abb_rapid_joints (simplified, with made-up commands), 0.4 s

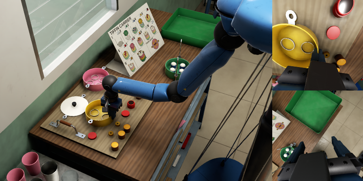R joints 20 18 115 0 -108 0, 547 -386 1149, 40 -15 -91, -34 -94 0, 94. L joints 33 20 69 0 -89 -97, 479 471 901, 0 0 -100, -90 -43 0, 4. Torso joints 832. Base. Camera -475 1077 2122, 57 -46 -68, -62 -78 0
T_ROB_R: MoveAbsJ [20.0,17.8,115.3,-0.1,-108.0,0.0], v10, fine, tool0;
T_ROB_R: g_MoveTo 94.0;
T_ROB_L: MoveAbsJ [32.6,19.7,69.3,-0.1,-89.1,-97.0], v10, fine, tool0;
T_ROB_L: g_MoveTo 3.9;
Set_torso [831.9];
Set_base [0.0,0.0,0.0];

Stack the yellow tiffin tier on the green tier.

T_ROB_R: MoveAbsJ [20.1,17.7,115.3,0.0,-108.0,0.0], v10, fine, tool0;
T_ROB_L: MoveAbsJ [32.1,19.0,73.7,-0.1,-92.8,-96.6], v50, fine, tool0;
T_ROB_L: g_MoveTo 0.0;
Set_base [0.0,-0.1,0.0];
